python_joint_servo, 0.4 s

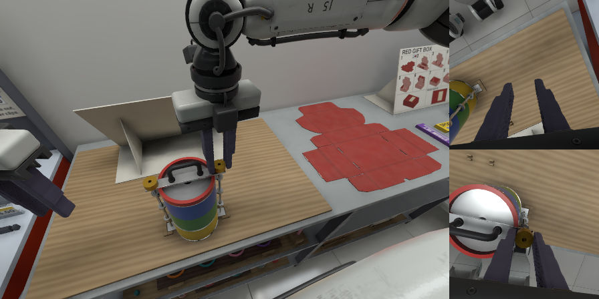R joints 118 33 -102 111 -67 86 -105, 387 -109 237, 0 0 -100, 0 -100 0, 26. L joints 98 49 -81 113 -79 101 -137, 404 202 225, 0 -1 -100, 39 92 0, 34. Torso joints 362. Base. Head -21 45. Camera 146 -29 533, 66 -25 -71, -36 -93 0
right.servo_j([2.065, 0.574, -1.779, 1.940, -1.163, 1.493, -1.839])
right.gripper.move(0.026)
left.servo_j([1.712, 0.856, -1.416, 1.975, -1.378, 1.768, -2.394])
left.gripper.move(0.034)
torso.move(0.362)
base.move(0.000, 0.000, 0.000)
head.move(-0.365, 0.785)

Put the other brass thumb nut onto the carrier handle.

right.servo_j([2.149, 0.553, -1.885, 1.940, -1.111, 1.417, -0.967])
right.gripper.move(0.010)
left.servo_j([1.711, 0.856, -1.416, 1.973, -1.379, 1.767, -2.394])
head.move(-0.364, 0.785)
